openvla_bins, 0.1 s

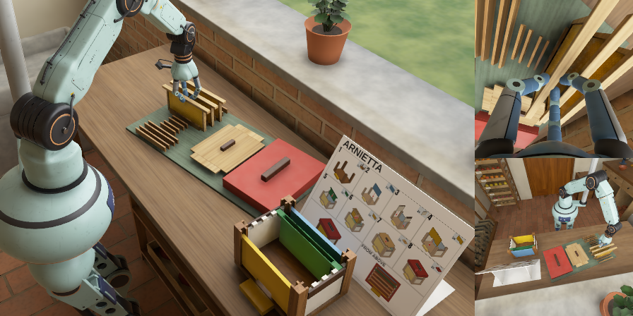R -180 -217 1779, 0 75 66, 69 -48 55, 17, tips 0 -16 147, 14 10 147, -14 10 147. Base. Camera 1131, 0 -75 -66

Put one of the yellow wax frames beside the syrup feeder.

128 123 124 128 128 128 5 128 128 128 128 128 128 128 128 128 128 128 128
